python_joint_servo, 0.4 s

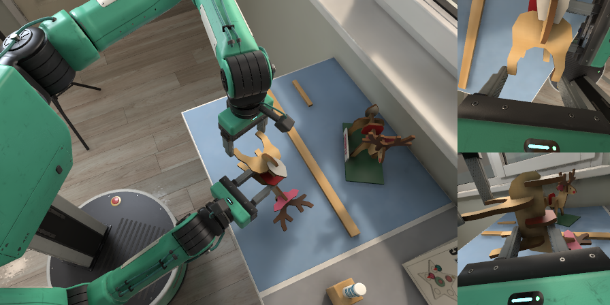R joints 18 -8 -37 102 33 -34 156, 582 197 127, 57 82 -1, 82 -57 0, 45. L joints 99 55 -92 114 98 -92 24, 522 253 183, -1 -3 -100, -58 -81 3, 86. Torso joints 576. Base. Camera 612 -102 798, -17 45 -88, 96 26 -6
right.servo_j([0.306, -0.134, -0.642, 1.774, 0.576, -0.591, 2.724])
right.gripper.move(0.045)
left.servo_j([1.723, 0.954, -1.597, 1.988, 1.710, -1.605, 0.418])
left.gripper.move(0.086)
torso.move(0.576)
base.move(0.000, 0.000, 0.000)

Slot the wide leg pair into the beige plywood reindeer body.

right.servo_j([0.306, -0.133, -0.643, 1.775, 0.578, -0.588, 2.722])
right.gripper.move(0.035)
left.servo_j([1.720, 0.933, -1.596, 1.967, 1.706, -1.604, 0.420])
left.gripper.move(0.076)
